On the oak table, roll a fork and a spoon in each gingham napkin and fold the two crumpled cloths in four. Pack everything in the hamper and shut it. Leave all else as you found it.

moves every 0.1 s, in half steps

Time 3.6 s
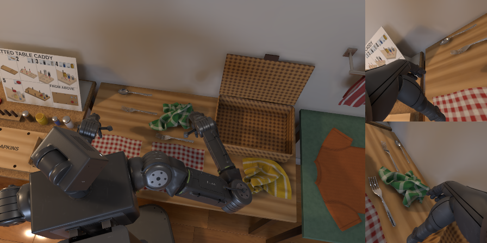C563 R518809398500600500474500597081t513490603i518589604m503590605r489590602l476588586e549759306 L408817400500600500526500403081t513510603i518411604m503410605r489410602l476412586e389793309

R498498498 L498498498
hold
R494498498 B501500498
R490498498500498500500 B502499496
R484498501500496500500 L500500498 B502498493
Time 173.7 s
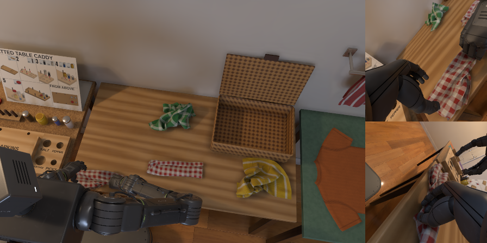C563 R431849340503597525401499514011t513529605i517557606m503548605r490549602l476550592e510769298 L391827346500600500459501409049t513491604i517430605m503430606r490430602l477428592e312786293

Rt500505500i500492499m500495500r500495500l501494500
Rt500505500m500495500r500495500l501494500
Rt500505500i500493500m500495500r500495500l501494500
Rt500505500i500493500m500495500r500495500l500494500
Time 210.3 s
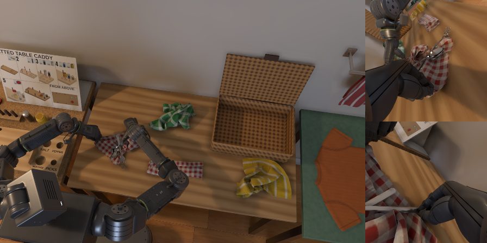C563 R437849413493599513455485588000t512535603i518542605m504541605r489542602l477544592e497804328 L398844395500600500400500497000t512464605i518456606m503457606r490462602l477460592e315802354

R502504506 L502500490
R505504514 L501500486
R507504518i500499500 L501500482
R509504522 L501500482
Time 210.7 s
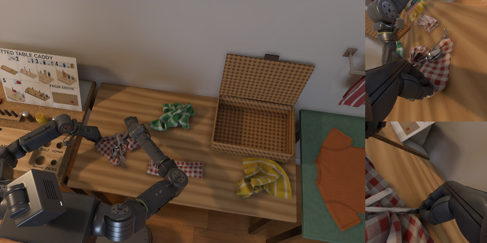C563 R438849415493599513455485588000t512535603i518542605m504541605r489542602l477544592e497803330 L398844393500600500400500497000t512464605i518456606m503457606r490462602l477460592e314803353

R509504522 L503502480
R509504522 L503500480
R509504522e493490518 L503502478
R509504522 L503500480
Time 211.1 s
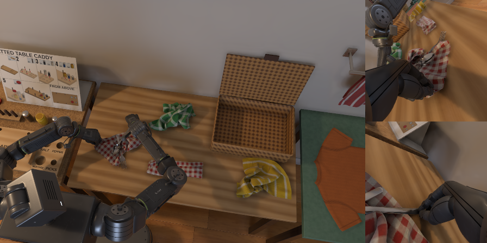C563 R439849419493599513455486588000t512535603i518541605m504541605r489542602l477544592e495802332 L398844390500600500400500497000t512464605i518456606m503457606r490462602l477460592e313803352

R509504524t500503499 L503500480
R509504522 L503500480
R511504524 L503500478
R511504522 L503502480
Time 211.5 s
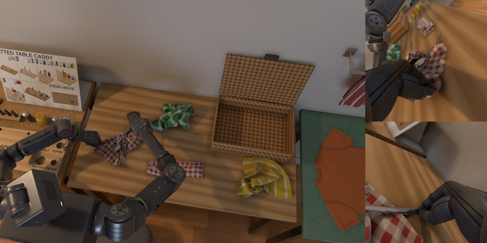C563 R440849423493599513455486588000t512535603i518541605m504541605r489542602l477544592e494801334 L399844387500600500400500497000t512464605i518456606m503457606r490462602l477460592e312804351

R509504522t500502499 L503502480
R509504522 L503502480
R509504524 L503500480
R509502524i500501500 L503500478
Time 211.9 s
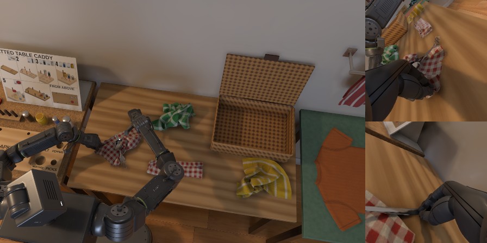C563 R442849426493599513455486588000t512534603i518541605m504541605r489542602l477544592e493800336 L399844384500600500400500497000t512464605i518456606m503457606r490462602l477460592e311804350

R509502522 L501500480
R509502520 L501502480
R509502520 L501500482
R507504516 L501500484
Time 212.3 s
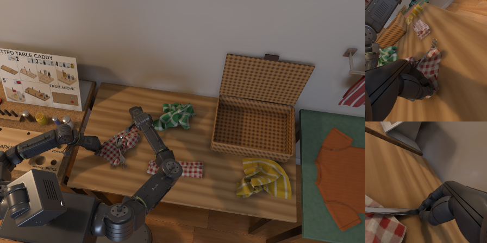C563 R443849430493599513455486588000t512534603i518542605m504541605r489542602l477544592e491799338 L400845381500600500400500497000t512464605i518456606m503457606r490462602l477460592e311805349

R507504512 L501500488
R504504508 L502500492
hold
hold
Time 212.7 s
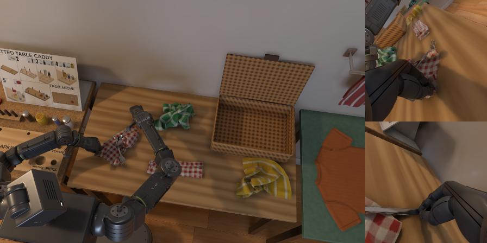C563 R443849431493599513455486588000t512534603i518541605m504541605r489542602l477544592e490798339 L400845380500600500400500497000t512464605i518456606m503457606r490462602l477460592e310805349

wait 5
L502500500
hold
hold
hold
hold
R502502502 L500500496
R502502506 L500500494
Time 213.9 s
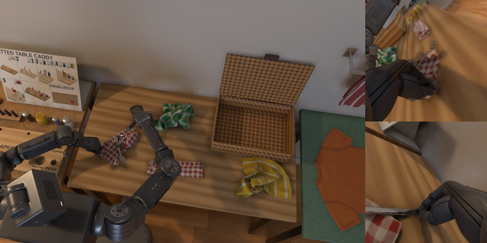C563 R443849432493599513455486588000t512534603i518541605m504541605r489542602l477544592e490798339 L400845380500600500400500497000t512464605i518456606m503457606r490462602l477460592e311805349

R505504514 L502500490
R505502518 L502498490
R507502520 L501498488
R507502520 L501500488
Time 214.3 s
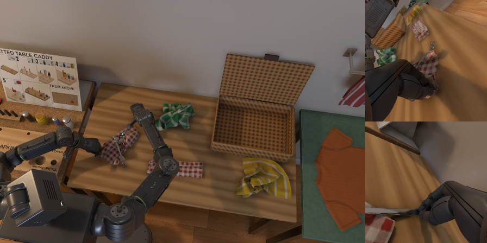C563 R444849434493599513455486588000t512534603i518541605m504541605r489542602l477544592e488798341 L400845378500600500400500497000t512464605i518456606m503457606r490462602l477460592e310805348

R507504522 L501500486
R507504522 L501500486
R507504522 L501500486
R507502522 L501500488
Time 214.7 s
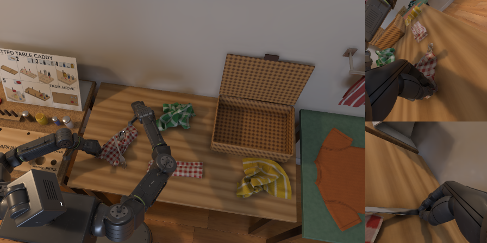C563 R445849438493599513455486588000t512534603i518541605m504541605r489542602l477544592e485797343 L400845376500600500400500497000t512464605i518456606m503457606r490462602l477460592e310806348

R507502522 L501500488
R505502522 L503498488
R507504520 L503498488
R507504520 L503498488
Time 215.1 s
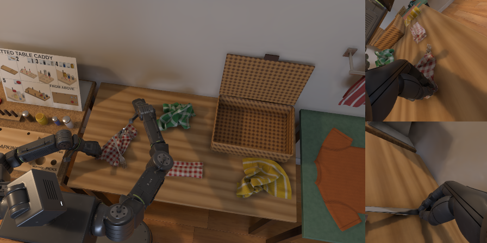C563 R446849442493599513455486588000t512534603i518541605m504541605r489542602l477544592e481796346 L401845374500600500400500497000t512464605i518456606m503457606r490462602l477460592e310806347

R507504522 L501500488
R507502522 L501500488
R507502522 L501500488
R507504522t500502499 L501498488
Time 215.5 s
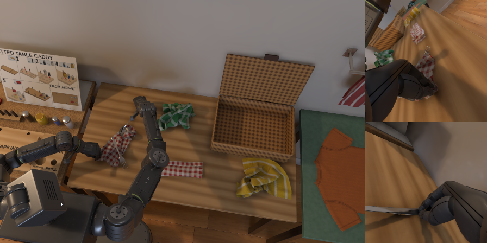C563 R447849445493599513455486588000t512534603i518541605m504541605r489542602l477544592e477794349 L401845373500600500400500497000t512464605i518456606m503457606r490462602l477460592e309806347

R505504520i501501500 L501498488
R505504518 L501500488
R505504514 L502500490
R504504508i500501501 L502500492
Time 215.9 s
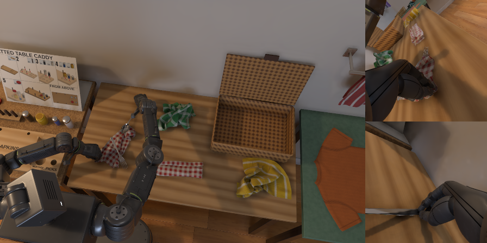C563 R447849448493599513455486588000t512534603i519541604m504540604r489542602l477544592e471792351 L401845371500600500400500497000t512464605i518456606m503457606r490462602l477460592e309807346

R504502504t501507498i500499500m500499500
Rt502518493i499493497m500496498
Rt504527486i498488494m500493496
Rm501491496r500496500l500496500
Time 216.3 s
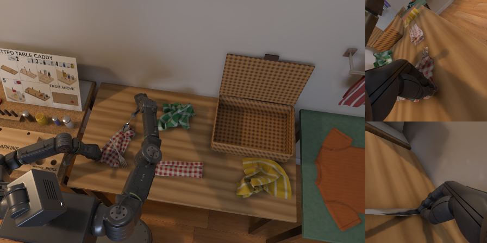C563 R448849449493599513455486588000t511540601i518540604m502540604r489542602l477544592e470791352 L401845371500600500400500497000t512464605i518456606m503457606r490462602l477460592e309807346

Rt504522488m501494497r500499500l500497500
Rt505520489i499487494m502494496r500501500l500501500
Rr500502500
R502494494t505516492i500491496m502495497r500503501l500504500
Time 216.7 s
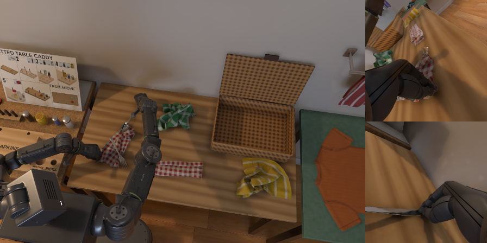C563 R448849449493599513455486588000t510542601i517539604m502541605r489542602l477544592e469791352 L401845371500600500400500497000t512464605i518456606m503457606r490462602l477460592e309807346

R502478490t504501499i500503500m501503500r500505500l499507501
R501460480498498500500t502484503i500514501m501513501r500510500l500513500
R503442468498496500500t501478503i498518501m501515500r500514500l500511500
R504438452498488498500t501479503i500514501m501510500r500511500l500509500e581490474
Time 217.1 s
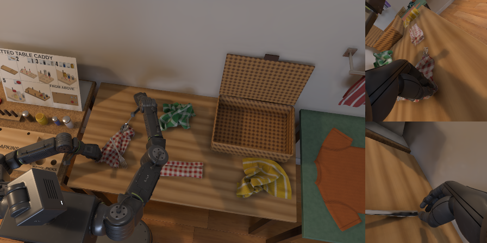C563 R448844447494599512454486588013t513528604i518553605m503553605r489553602l476555592e476791350 L401845371500600500400500497000t512464605i518456606m503457606r490462602l477460592e309807346

R503446438496480496500t500489501i500508500m501507500r500507500l501506500
R503454428494474494500r500503500
R503462422492470494500
R504464420490468494500
